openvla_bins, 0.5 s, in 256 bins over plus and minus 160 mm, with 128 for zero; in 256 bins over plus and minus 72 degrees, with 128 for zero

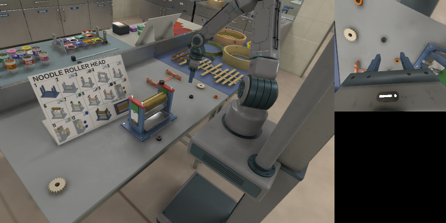R 139 -191 1161, -12 77 62, -28 58 -77, 56. Base. Camera 717, 12 -77 -63

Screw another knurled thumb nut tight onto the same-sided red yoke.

142 155 170 136 71 82 129 128 128 128
